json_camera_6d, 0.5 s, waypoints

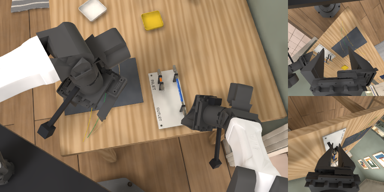R 130 82 876, -56 -14 82, -82 -4 -57, 17. L -134 36 688, 4 31 95, -88 -45 18, 75. Camera 912, -1 -33 -94
{"right": {"position": [0.130, 0.082, 0.876], "rotation": [-0.118, 0.989, 0.093, -0.821, -0.045, -0.569], "gripper": 0.017}, "left": {"position": [-0.134, 0.036, 0.688], "rotation": [-0.482, 0.840, -0.251, -0.875, -0.448, 0.181], "gripper": 0.075}}

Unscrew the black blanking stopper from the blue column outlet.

{"right": {"position": [0.129, 0.082, 0.873], "rotation": [-0.306, 0.943, -0.131, -0.372, -0.245, -0.895], "gripper": 0.017}, "left": {"position": [-0.134, 0.036, 0.688], "rotation": [-0.482, 0.840, -0.251, -0.875, -0.448, 0.181], "gripper": 0.075}}
